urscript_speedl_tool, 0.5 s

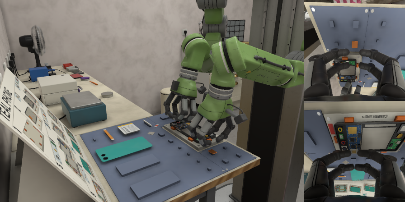R 71 317 713, -27 95 -15, 50 0 -87, 12, tips 19 -14 131, 18 14 131, -18 8 128, -18 -8 128. L 152 324 582, -11 98 18, -87 0 -49, 20, tips 18 18 130, 18 -18 130, -18 -18 130, -18 19 130. Base. Camera 359, -1 32 95, 100 4 0

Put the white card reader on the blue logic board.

speedl(in_tool([0.064, -0.004, 0.004, 0.00, 0.00, 0.00]), a=5) # right
rq_move(255) # right
set_thumb([0.000, -0.002, 0.004]) # right
set_index([0.000, 0.002, 0.002]) # right
set_middle([0.000, 0.004, 0.005]) # right
set_ring([0.000, -0.003, 0.004]) # right
speedl(in_tool([0.001, 0.001, 0.000, 0.00, 0.00, 0.00]), a=5) # left
rq_move(213) # left
set_thumb([0.000, 0.000, 0.000]) # left
set_index([0.000, 0.000, 0.000]) # left
set_middle([0.000, 0.000, 0.000]) # left
set_ring([0.000, 0.000, 0.000]) # left
set_base([0.000, 0.000, 0.000])
